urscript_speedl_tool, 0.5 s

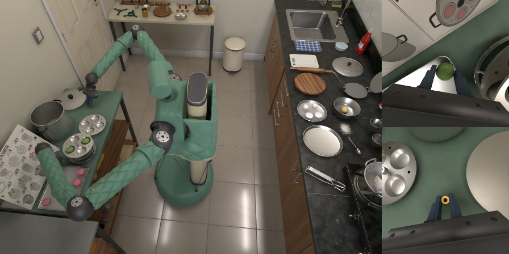R -801 1468 1329, -28 86 -42, -82 0 57, 18. L -867 1468 796, 1 100 0, 77 -1 64, 43. Base. Camera 2274, -2 80 60, 100 2 0

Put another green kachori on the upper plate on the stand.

speedl(in_tool([0.001, 0.000, 0.000, 0.00, 0.00, 0.00]), a=5) # right
rq_move(255) # right
speedl(in_tool([0.008, 0.018, -0.177, 0.00, 0.01, -0.03]), a=5) # left
rq_move(157) # left
set_base([0.000, 0.000, 0.000])
